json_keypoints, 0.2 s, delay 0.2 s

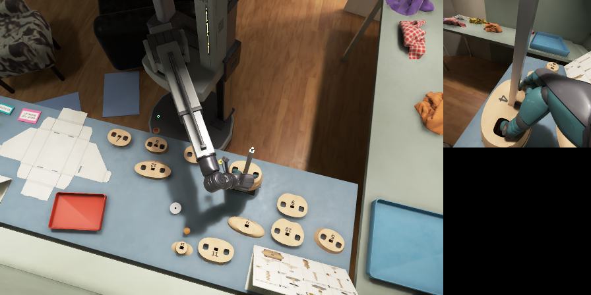R 315 575 908, -47 -14 -87, -27 96 -1, 53, tips 15 -2 122, 15 95 121, 6 36 86, -8 31 77, -18 32 69. Base. Camera 664 656 2178, -29 -18 -94, -52 86 0
{"arm": {"points": [371.8, 592.0, 1012.1, 325.2, 540.0, 907.9, 305.4, 609.8, 907.2], "thumb": [15.3, -2.2, 121.8], "index": [15.0, 94.6, 121.1], "middle": [6.0, 36.1, 86.0], "ring": [-8.3, 30.9, 76.8], "little": [-17.9, 31.7, 68.5]}, "base": [0.0, 0.0, 0.000]}

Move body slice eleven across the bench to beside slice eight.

{"arm": {"points": [421.7, 550.4, 1062.5, 367.8, 509.9, 958.8, 360.4, 569.8, 956.8], "thumb": [15.3, 4.8, 122.3], "index": [15.1, 89.9, 121.8], "middle": [5.8, 36.4, 86.5], "ring": [-8.7, 30.8, 77.1], "little": [-17.8, 32.0, 69.9]}, "base": [0.2, -0.1, 0.000]}
